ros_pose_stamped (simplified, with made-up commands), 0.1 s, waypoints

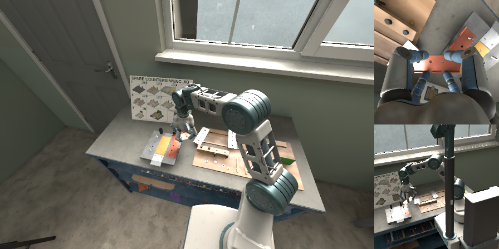R 478 314 111, 0 0 -100, 21 98 0, 57, tips 0 -38 157, 37 0 157, 0 38 157, -39 0 157. Base. Camera 17 182 728, 65 16 -74, 24 -97 0
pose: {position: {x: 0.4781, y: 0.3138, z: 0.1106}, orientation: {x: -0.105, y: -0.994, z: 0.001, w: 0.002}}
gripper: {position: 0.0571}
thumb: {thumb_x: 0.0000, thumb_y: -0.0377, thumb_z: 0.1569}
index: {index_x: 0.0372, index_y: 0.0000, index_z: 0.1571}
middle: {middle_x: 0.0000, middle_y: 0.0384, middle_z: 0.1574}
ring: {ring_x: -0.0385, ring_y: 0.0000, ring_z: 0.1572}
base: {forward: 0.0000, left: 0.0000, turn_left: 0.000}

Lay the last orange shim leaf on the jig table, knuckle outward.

pose: {position: {x: 0.4641, y: 0.3667, z: 0.1155}, orientation: {x: 0.045, y: -0.999, z: 0.001, w: 0.002}}
gripper: {position: 0.0423}
thumb: {thumb_x: 0.0000, thumb_y: -0.0251, thumb_z: 0.1526}
index: {index_x: 0.0193, index_y: 0.0000, index_z: 0.1511}
middle: {middle_x: 0.0000, middle_y: 0.0197, middle_z: 0.1507}
ring: {ring_x: -0.0196, ring_y: 0.0000, ring_z: 0.1505}
base: {forward: 0.0002, left: 0.0000, turn_left: -0.001}
